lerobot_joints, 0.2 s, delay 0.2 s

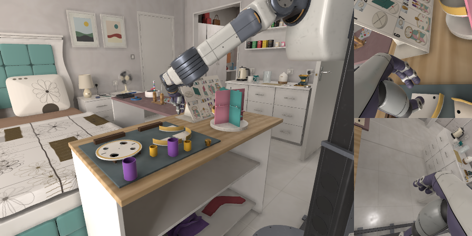R joints 108 96 -68 129 -86 92 -146, 370 -390 542, 0 0 -100, 100 0 0, 96, tips 15 -12 123, 21 106 124, 4 106 125, -13 107 122, -28 104 102. L joints -8 57 -1 88 83 -48 -42, 467 463 119, 3 -2 -100, -87 50 -4, 23, tips 15 -28 124, 24 -66 126, 7 -65 125, -10 -40 66, -21 -39 60. Torso joints 860. Base. Camera -580 678 403, 94 -18 -29, -19 -98 -3
{"right_j1.pos": 108.2, "right_j2.pos": 96.2, "right_j3.pos": -67.6, "right_j4.pos": 129.3, "right_j5.pos": -86.1, "right_j6.pos": 91.6, "right_j7.pos": -146.5, "right_grip.pos": 100, "right_thumb_x.pos": 14.9, "right_thumb_y.pos": -12.0, "right_thumb_z.pos": 123.1, "right_index_x.pos": 21.1, "right_index_y.pos": 105.6, "right_index_z.pos": 124.2, "right_middle_x.pos": 3.9, "right_middle_y.pos": 106.3, "right_middle_z.pos": 125.3, "right_ring_x.pos": -12.5, "right_ring_y.pos": 106.7, "right_ring_z.pos": 121.6, "right_little_x.pos": -28.1, "right_little_y.pos": 104.4, "right_little_z.pos": 102.2, "left_j1.pos": -7.9, "left_j2.pos": 57.2, "left_j3.pos": -1.3, "left_j4.pos": 88.2, "left_j5.pos": 83.0, "left_j6.pos": -47.9, "left_j7.pos": -42.4, "left_grip.pos": 24, "left_thumb_x.pos": 15.4, "left_thumb_y.pos": -28.0, "left_thumb_z.pos": 124.1, "left_index_x.pos": 23.7, "left_index_y.pos": -66.0, "left_index_z.pos": 125.8, "left_middle_x.pos": 6.7, "left_middle_y.pos": -65.5, "left_middle_z.pos": 125.2, "left_ring_x.pos": -9.8, "left_ring_y.pos": -40.3, "left_ring_z.pos": 66.3, "left_little_x.pos": -21.0, "left_little_y.pos": -39.0, "left_little_z.pos": 59.5, "t1.pos": 860.2, "forward.pos": 0.0, "left.pos": 0.0, "turn_left.pos": 0.0}

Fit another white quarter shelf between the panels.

{"right_j1.pos": 108.2, "right_j2.pos": 96.2, "right_j3.pos": -67.6, "right_j4.pos": 129.2, "right_j5.pos": -86.1, "right_j6.pos": 91.6, "right_j7.pos": -146.5, "right_grip.pos": 100, "right_thumb_x.pos": 14.9, "right_thumb_y.pos": -12.0, "right_thumb_z.pos": 123.1, "right_index_x.pos": 21.1, "right_index_y.pos": 105.6, "right_index_z.pos": 124.2, "right_middle_x.pos": 3.9, "right_middle_y.pos": 106.3, "right_middle_z.pos": 125.3, "right_ring_x.pos": -12.6, "right_ring_y.pos": 106.7, "right_ring_z.pos": 121.6, "right_little_x.pos": -28.1, "right_little_y.pos": 104.4, "right_little_z.pos": 102.2, "left_j1.pos": -14.2, "left_j2.pos": 54.2, "left_j3.pos": 1.1, "left_j4.pos": 89.0, "left_j5.pos": 62.6, "left_j6.pos": -39.4, "left_j7.pos": -13.2, "left_grip.pos": 24, "left_thumb_x.pos": 15.4, "left_thumb_y.pos": -28.1, "left_thumb_z.pos": 124.1, "left_index_x.pos": 23.7, "left_index_y.pos": -65.9, "left_index_z.pos": 125.8, "left_middle_x.pos": 6.7, "left_middle_y.pos": -65.5, "left_middle_z.pos": 125.3, "left_ring_x.pos": -9.8, "left_ring_y.pos": -40.3, "left_ring_z.pos": 65.4, "left_little_x.pos": -20.8, "left_little_y.pos": -38.9, "left_little_z.pos": 59.6, "t1.pos": 860.2, "forward.pos": 0.0, "left.pos": 0.0, "turn_left.pos": 0.0}
